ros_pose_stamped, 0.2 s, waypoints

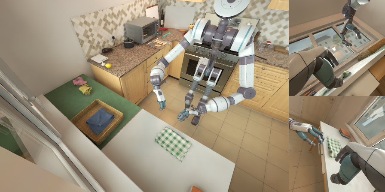R 767 -163 920, 9 0 -100, 57 82 5, 53, tips 22 21 154, 30 95 154, 6 95 154. L 722 41 821, 81 -30 -50, -44 25 -86, 52, tips 22 -22 154, 30 -94 155, 6 -94 155. Base. Camera 1465 237 1859, -54 -45 -71, -62 79 -4
right_pose: {position: {x: 0.7665, y: -0.1630, z: 0.9201}, orientation: {x: 0.299, y: 0.953, z: 0.014, w: 0.042}}
right_gripper: {position: 0.0534}
right_thumb: {thumb_x: 0.0215, thumb_y: 0.0208, thumb_z: 0.1537}
right_index: {index_x: 0.0298, index_y: 0.0946, index_z: 0.1543}
right_middle: {middle_x: 0.0058, middle_y: 0.0947, middle_z: 0.1543}
left_pose: {position: {x: 0.7216, y: 0.0409, z: 0.8212}, orientation: {x: -0.465, y: 0.731, z: -0.399, w: 0.301}}
left_gripper: {position: 0.0522}
left_thumb: {thumb_x: 0.0216, thumb_y: -0.0215, thumb_z: 0.1536}
left_index: {index_x: 0.0299, index_y: -0.0941, index_z: 0.1545}
left_middle: {middle_x: 0.0059, middle_y: -0.0941, middle_z: 0.1546}
base: {forward: 0.0000, left: 0.0000, turn_left: 0.000}

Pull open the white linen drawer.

right_pose: {position: {x: 0.7665, y: -0.1627, z: 0.9199}, orientation: {x: 0.299, y: 0.953, z: 0.014, w: 0.042}}
right_gripper: {position: 0.0531}
right_thumb: {thumb_x: 0.0214, thumb_y: 0.0211, thumb_z: 0.1537}
right_index: {index_x: 0.0296, index_y: 0.0952, index_z: 0.1542}
right_middle: {middle_x: 0.0057, middle_y: 0.0952, middle_z: 0.1542}
left_pose: {position: {x: 0.7121, y: 0.0653, z: 0.7892}, orientation: {x: -0.529, y: 0.674, z: -0.393, w: 0.335}}
left_gripper: {position: 0.0523}
left_thumb: {thumb_x: 0.0215, thumb_y: -0.0216, thumb_z: 0.1536}
left_index: {index_x: 0.0299, index_y: -0.0940, index_z: 0.1545}
left_middle: {middle_x: 0.0054, middle_y: -0.0949, middle_z: 0.1545}
base: {forward: 0.0001, left: 0.0000, turn_left: 0.000}
